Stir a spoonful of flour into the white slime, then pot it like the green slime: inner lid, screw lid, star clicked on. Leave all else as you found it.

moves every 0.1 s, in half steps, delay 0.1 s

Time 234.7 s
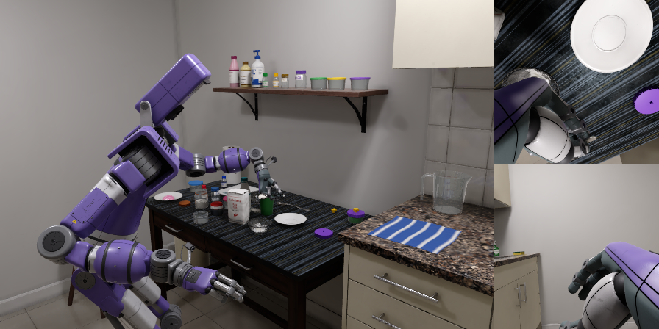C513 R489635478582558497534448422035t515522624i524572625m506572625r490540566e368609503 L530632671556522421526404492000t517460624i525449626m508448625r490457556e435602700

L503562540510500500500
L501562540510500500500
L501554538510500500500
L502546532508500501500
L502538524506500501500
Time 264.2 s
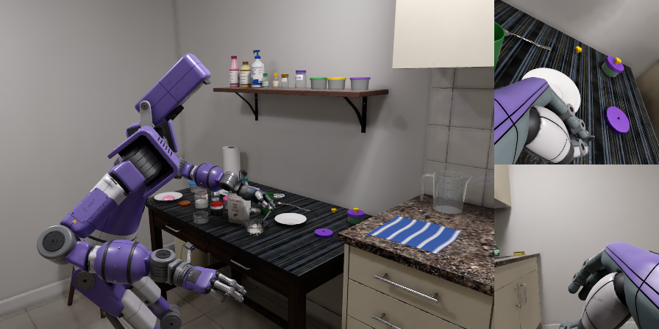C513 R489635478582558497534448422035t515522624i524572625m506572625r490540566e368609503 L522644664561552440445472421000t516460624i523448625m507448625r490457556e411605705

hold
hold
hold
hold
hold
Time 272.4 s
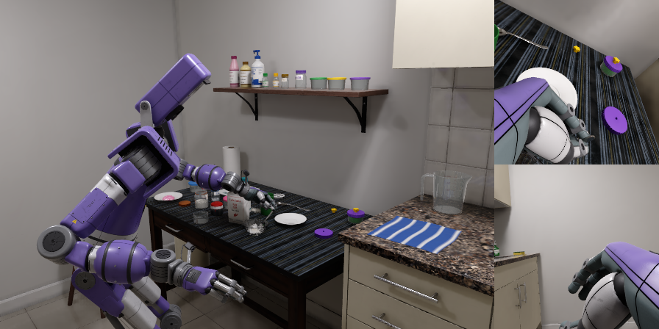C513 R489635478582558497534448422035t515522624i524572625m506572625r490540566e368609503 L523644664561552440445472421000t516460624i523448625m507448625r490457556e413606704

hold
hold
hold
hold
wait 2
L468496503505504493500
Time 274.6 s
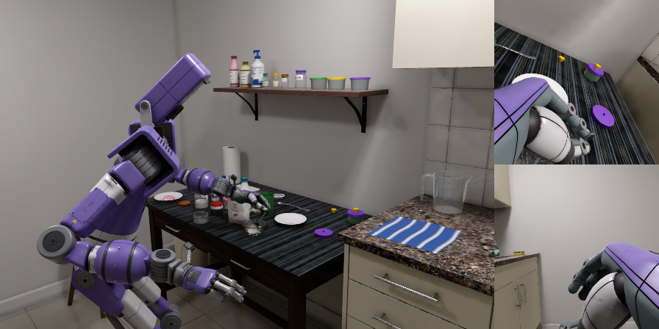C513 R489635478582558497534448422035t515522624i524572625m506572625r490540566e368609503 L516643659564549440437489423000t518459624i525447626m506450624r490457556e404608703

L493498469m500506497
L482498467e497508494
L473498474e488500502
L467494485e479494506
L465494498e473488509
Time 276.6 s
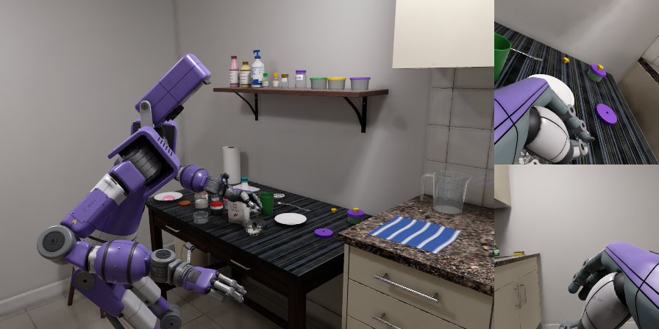C513 R489635478582558497534448422035t515522624i524572625m506572625r490540566e368609503 L507641658564549441437489423000t515460624i524449625m506447626r490457556e398604706

L517504483
L524510508i497507497m500510495
L528510522
L528508523
L528502523i497510496m500508496
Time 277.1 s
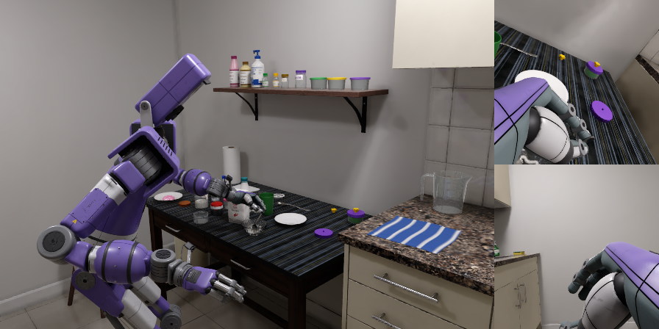C513 R489635478582558497534448422035t515522624i524572625m506572625r490540566e368609503 L511642655564549441437489423000t515460624i525448625m505448625r490457556e401609703

L527498518
L518498501
L509500480e513508494
L495498468
L482496467
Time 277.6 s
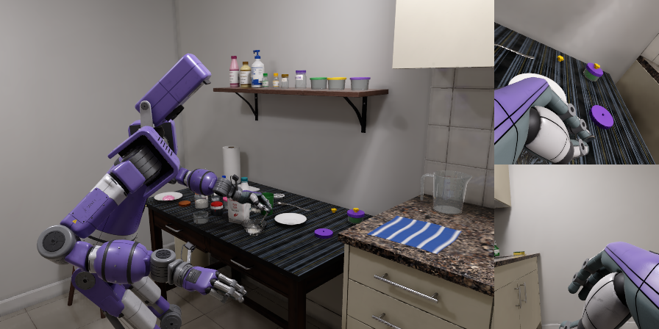C513 R489635478582558497534448422035t515522624i524572625m506572625r490540566e368609503 L517643657564549440437489423000t516460624i525448626m506448625r490457556e406610702

L471496475
L465494486
L465494498m499511494
L471496507
L495502515
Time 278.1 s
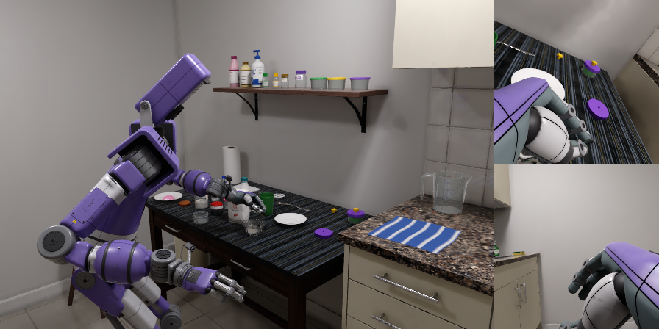C513 R489635478582558497534448422035t515522624i524572625m506572625r490540566e368609503 L510641651564549441437489423000t514459624i524450625m507446626r490457556e401610702

L518510519
L528510522
L528506522t504481493i497508497
L528502522
L524498522
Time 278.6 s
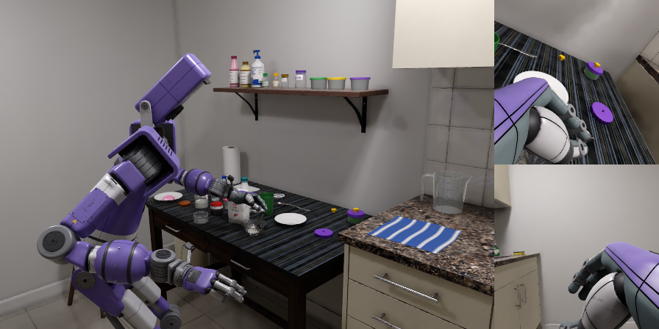C513 R489635478582558497534448422035t515522624i524572625m506572625r490540566e368609503 L513643656564549440437489423000t515460624i524449625m507447625r490457556e402609703

L502496522i497511495e501478516
L477496522
L461494511
L459494499
L466496481
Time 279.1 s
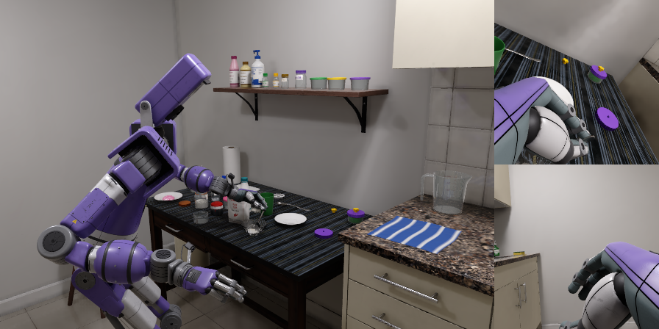C513 R489635478582558497534448422035t515522624i524572625m506572625r490540566e368609503 L511642661564549440437489423000t516460624i524449625m507448625r490457556e400604706

L478496467
L495498458
L507500460t503480492i497508497
L517504483
L524510508
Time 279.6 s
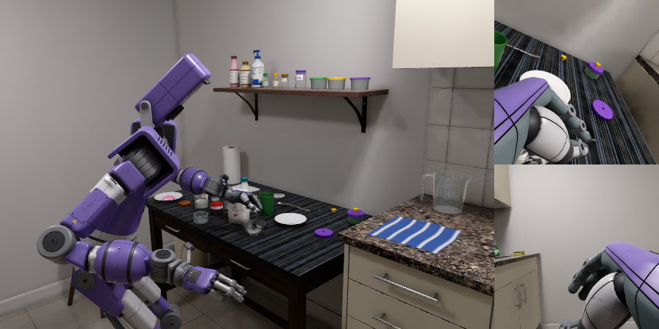C513 R489635478582558497534448422035t515522624i524572625m506572625r490540566e368609503 L507641653564549441437489423000t515460625i524450625m507447625r490457556e399608703

L528510520i497510496
L528508523m499509495e521492506
L528502523e522490508
L528498522i498512495m499507497
L517496513
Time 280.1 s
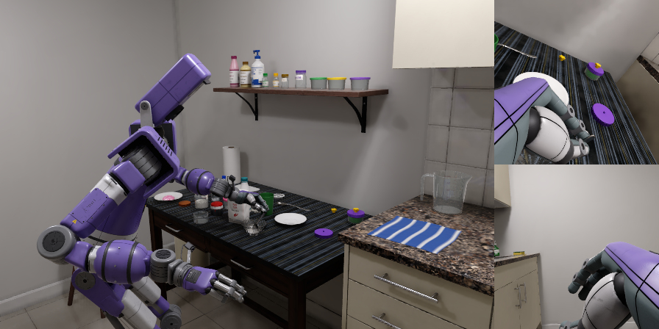C513 R489635478582558497534448422035t515522624i524572625m506572625r490540566e368609503 L515643658564549440437489423000t516460625i523448626m507449624r490457556e404608704

L505498505
L500500500
Lt502480491i496510495
hold
hold
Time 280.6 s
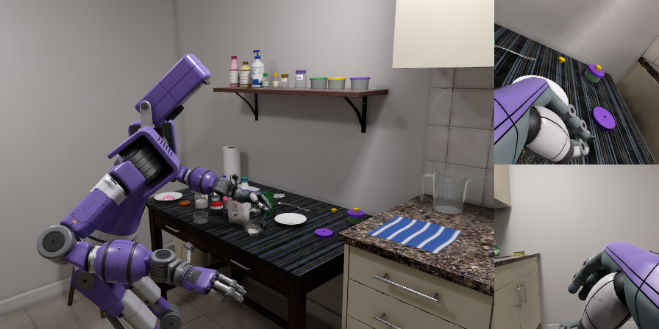C513 R489635478582558497534448422035t515522624i524572625m506572625r490540566e368609503 L517643659564549440437489423000t516460625i525449626m506449625r490457556e405608704

hold
L503492504495498507500
L506482509490494514500
L509474515487488518500
L511468518482486523500
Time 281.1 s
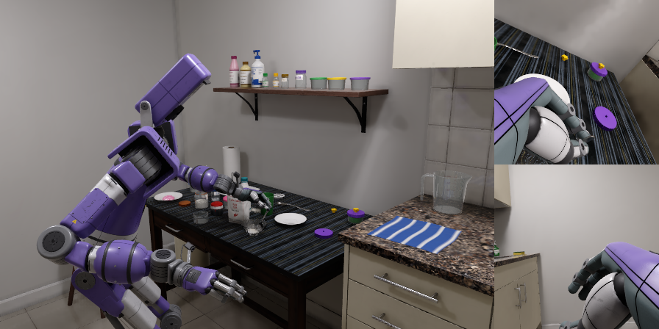C513 R489635478582558497534448422035t515522624i524572625m506572625r490540566e368609503 L517641660562550440439483422000t516460624i524448625m506448625r490457556e407605705

L512470520480486526500
L511472518482486525500
L511480514487488518500
L508486509490492514500
L503494504
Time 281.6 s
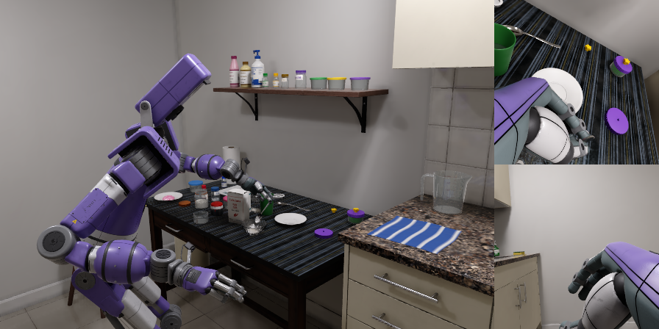C513 R489635478582558497534448422035t515522624i524572625m506572625r490540566e368609503 L520634665559553440456459420000t516460624i524448625m506448625r490457556e414599708

hold
hold
L500500500
L502498500498498500500
L507492495495490507500
L516482487490482514500
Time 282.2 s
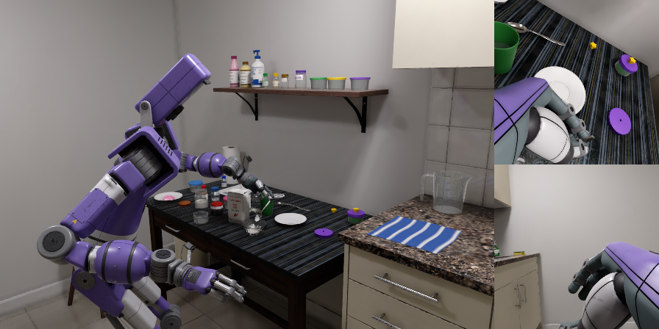C513 R489635478582558497534448422035t515522624i524572625m506572625r490540566e368609503 L521633665559554439459456421000t516460624i524448625m506448625r490457556e415599708

L529474479484472523500e566522472
L542470470478464528500e592524458
L558472458475460531500e617524435
L568480448475458533500e626516419
L577492440475458533500
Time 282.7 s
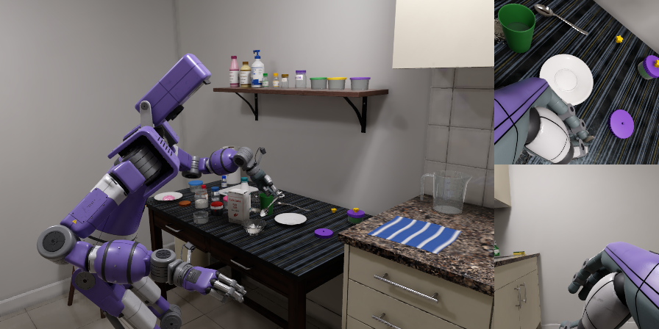C513 R489635478582558497534448422035t515522624i524572625m506572625r490540566e368609503 L530626659563557447492437423000t516460624i524448625m506448625r490457556e435605698

L575510442477460532500
L566536448477460532500
L554564458478462528500
L540588471482468523500
L526594483485474521500
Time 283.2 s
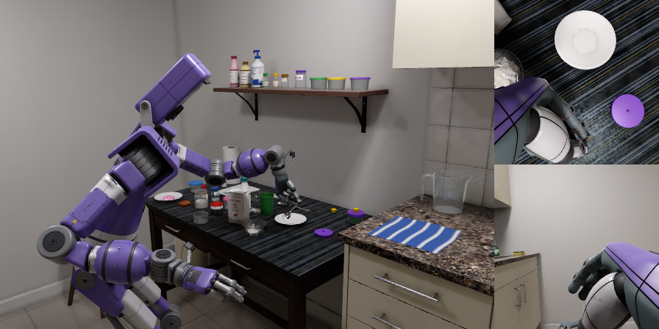C513 R489635478582558497534448422035t515522624i524572625m506572625r490540566e368609503 L549633644562566457540426445000t516460624i524448625m506448625r490457556e462605673

L517586491488480514500
L509566494493486507500
L504550497497492505500e505502485
L502540500498496502500e503502493
L502534500
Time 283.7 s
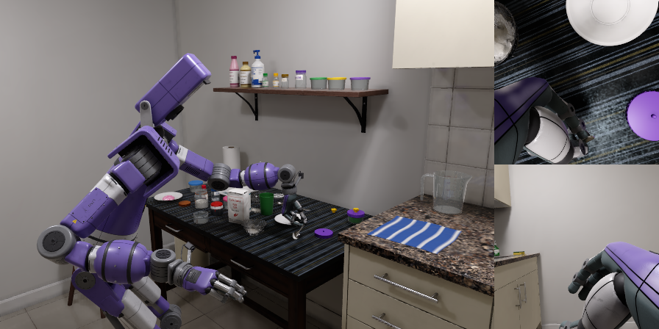C513 R489635478582558497534448422035t515522624i524572625m506572625r490540566e368609503 L553654641560570461557428460000t516460624i524448625m506448625r490457556e466606662

L500536500500498502500
L500534502
L500534502500500500500
L498532500
L500528500
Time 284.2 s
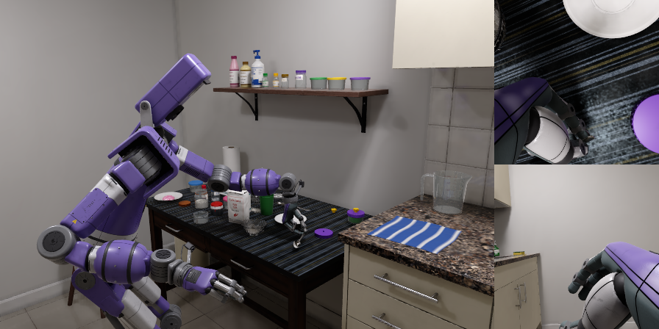C513 R489635478582558497534448422035t515522624i524572625m506572625r490540566e368609503 L554663641560570461558429461000t516460624i524448625m506448625r490457556e466608660

L500518500
hold
Lt501481492
hold
Lt501485495i498508497m499506497
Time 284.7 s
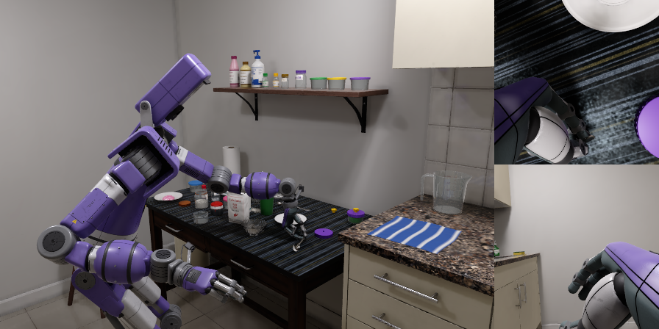C513 R489635478582558497534448422035t515522624i524572625m506572625r490540566e368609503 L553667641560570461558428461000t516460624i524448625m506448625r490457556e466608659

Lt500495498i499503499m500502499
L500498500t500501500i500499500m500499500
Lt500501500i500499500m500499500
Lt500501500i500498500m500498500
Lt500502500i500498500m500498500
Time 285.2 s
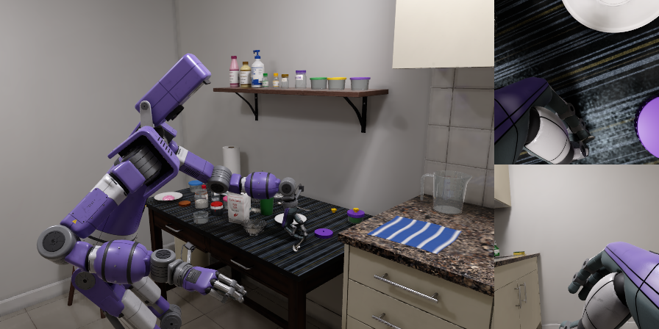C513 R489635478582558497534448422035t515522624i524572625m506572625r490540566e368609503 L553667641560570461558429461000t515462624i524447626m506447625r490457556e466608659

Lt500505500i500494500m500493500r500501502
Lt500507500i500492500m500492500r500501505
Lt500505500r500503506
Lm500496500r500502506
L500502500m500496501r500501505
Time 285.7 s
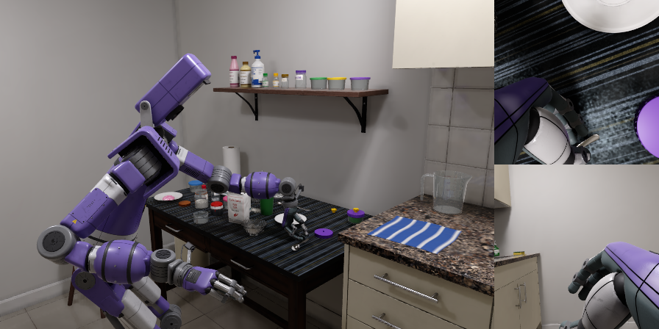C513 R489635478582558497534448422035t515522624i524572625m506572625r490540566e368609503 L553667641560570461558428461013t515468624i524439625m506441625r490459560e466608659

Lm500495501
Lr500500502
Lm500495502
L498502502m500494502r500500501
L489502508
L480500512
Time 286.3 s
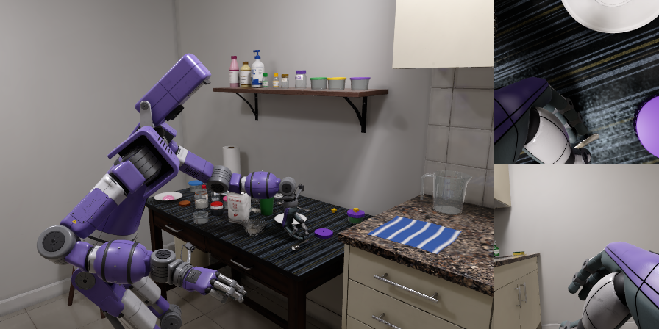C513 R489635478582558497534448422035t515522624i524572625m506572625r490540566e368609503 L553666641560570461558428461015t515469624i524438626m506439625r490460566e466608659

L478496514
L478490514m501495501
L480472512m501497501
L484456511m500502500
L489454508m500504499
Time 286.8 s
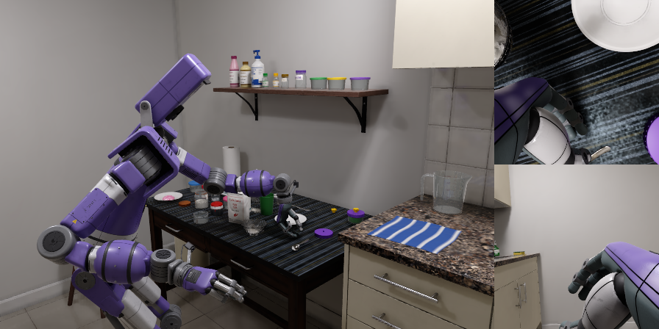C513 R489635478582558497534448422035t515522624i524572625m506572625r490540566e368609503 L548662645560570461558429461018t515469624i524438626m507433626r490460566e461612665

L491466506
L496482503
hold
L500500500
Le499496506
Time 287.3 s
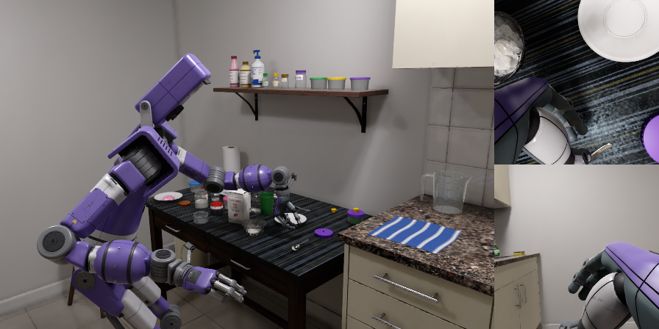C513 R489635478582558497534448422035t515522624i524572625m506572625r490540566e368609503 L546656646560570461558429461016t515469624i524438626m507437625r490460566e460611668

hold
hold
hold
Lt500504501i500494502m499504498
Lt500517503i498479503m498515485
Lt500532501i496467501m499518468
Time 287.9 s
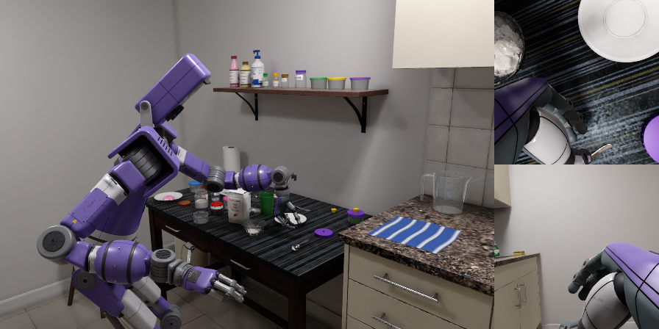C513 R489635478582558497534448422035t515522624i524572625m506572625r490540566e368609503 L546656646560570461558429461019t515471625i524434627m506440624r490460566e460611669

Lt500537497i493466496m501513458
Lt500527496i494477495
Li495490497m501501485
Lm500501494
Li499498499m500500495
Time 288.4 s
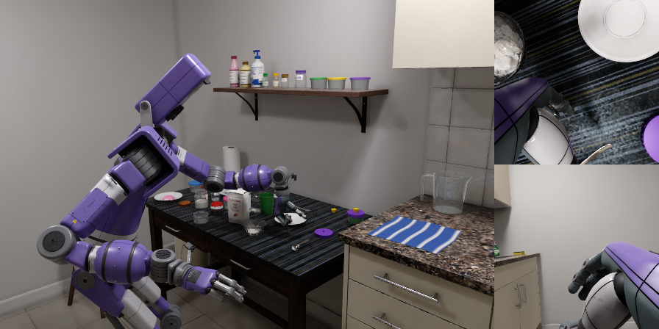C513 R489635478582558497534448422035t515522624i524572625m506572625r490540566e368609503 L546656646560570461558428461070t515511623i516396624m506457578r490460566e460611669

L498500500500502500500t500498500i499506501
L491498506506512499500t500493501i500512501
L480496514512524500500t500487501i500516501
L469494522518536499500t500485501i500513501
L462492525522544498500t500487500i500513500
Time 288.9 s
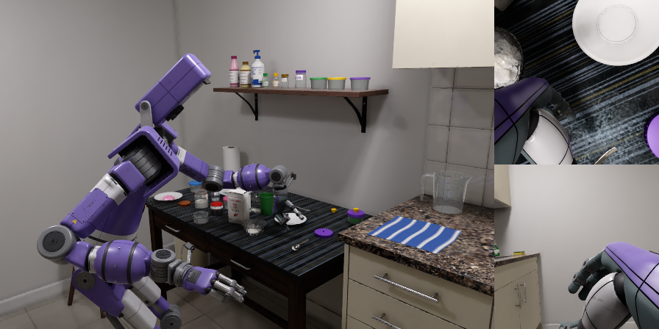C513 R489635478582558497534448422035t515522624i524572625m506572625r490540566e368609503 L543655648555572458552431450054t515502624i515410625m506457574r490460566e459611671

L458492528524550500500t500488500i500505500
L456492526526554500500t500494500i500504500
L458492526524552500500t500495500i500503500e470484550
L458490528524552500500t500496500
L456488528526554500500t500495500i500505500r500500499
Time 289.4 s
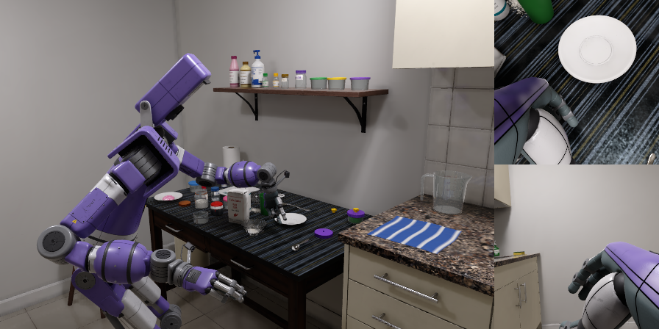C513 R489635478582558497534448422035t515522624i524572625m506572625r490540566e368609503 L531653655535582455519447418035t515488624i515420625m506457574r490460566e451609683

L455492524526554500500t500499500i500501500r499500500
L457492524524552500500t500496500i500504500r499500500
L455492524524552500500t500501500i500498500r500500501
L456490526524552500500
L457490524526552500500
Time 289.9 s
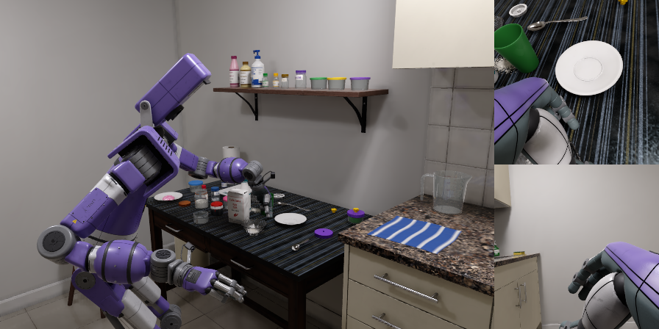C513 R489635478582558497534448422035t515522624i524572625m506572625r490540566e368609503 L518651662515592464473469409030t515485624i515422625m506457574r490460566e441604696

L457492524526552500500e460464541
L455492524524552500500
L455490524524552500500
L453492522524552500500
L455494522524550498500
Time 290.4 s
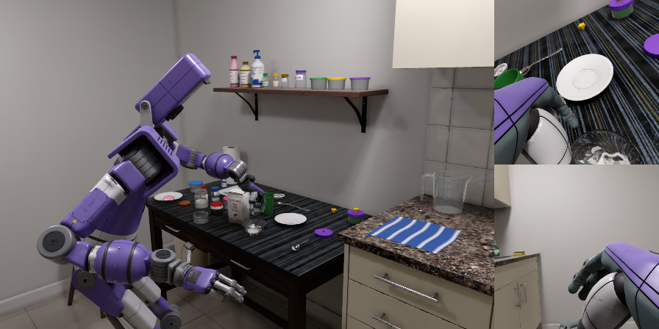C513 R489635478582558497534448422035t515522624i524572625m506572625r490540566e368609503 L505649670502599484431490429032t515486624i515421625m506457574r490460566e429595707

L459494519522546498500
L468494516516536499500
L479496510510522500500
L491498506506512501500
L498500500
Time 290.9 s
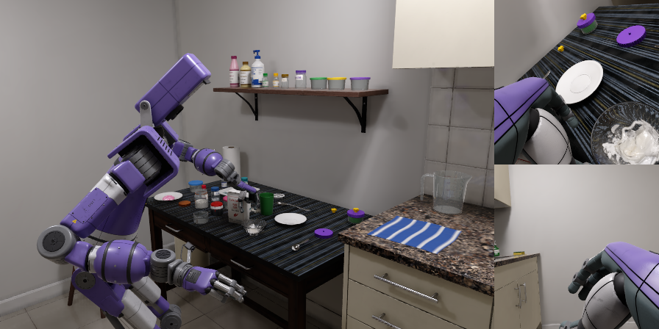C513 R489635478582558497534448422035t515522624i524572625m506572625r490540566e368609503 L496647675500600500411500454032t515486624i515421625m506457574r490460566e418586713

hold
hold
L509510482
L518518462
L522526450
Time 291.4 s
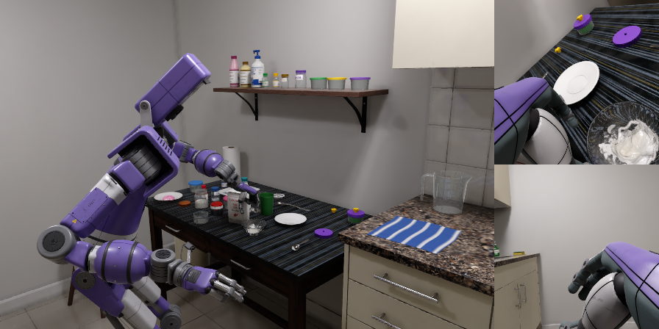C513 R489635478582558497534448422035t515522624i524572625m506572625r490540566e368609503 L497649672500600500411500455032t515486624i515421625m506457574r490460566e419587712

L523530447e544544470
L518534460e534534476
L510534478
L503536491
L500538498
